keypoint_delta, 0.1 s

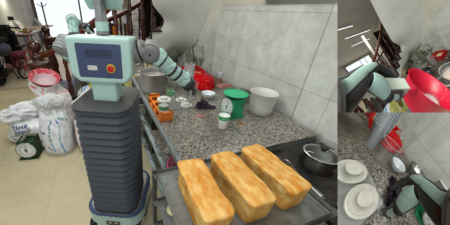R 197 622 1483, 1 100 -1, 75 0 66, 56, tips 13 7 105, 18 74 106, 4 77 105. L -589 188 1621, 31 86 41, -2 44 -90, 27, tips 13 -18 105, 18 -57 105, 4 -58 105. Base. Camera 731, 1 47 88, 100 -3 0

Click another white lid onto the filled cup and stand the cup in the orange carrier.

R478513521496501489503500516t500492499i500505499m500502500 L499500500502493513501506486t502481495i499512496m500506498 B500500500
